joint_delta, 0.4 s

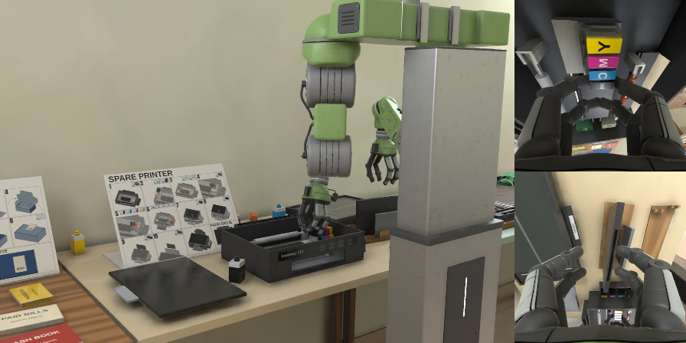R joints 29 -11 84 39 122 146 -87, 465 -409 197, 0 0 -100, -100 1 0, 47, tips 19 -32 146, 18 31 147, -18 31 146, -18 -31 146. L joints -40 -5 77 18 42 -136 88, 400 -22 83, -14 30 -94, -99 0 14, 24, tips 18 21 146, 18 -19 143, -18 -5 140, -18 5 140. Torso joints 742. Base. Camera -897 1076 567, 81 -56 -17, -57 -82 0

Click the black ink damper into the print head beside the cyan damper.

R500497500502501499501499t500499500i500500500m500500500r500500500 L500502494498499502498486t500489496i500514494m500510495r500490495 B500500500
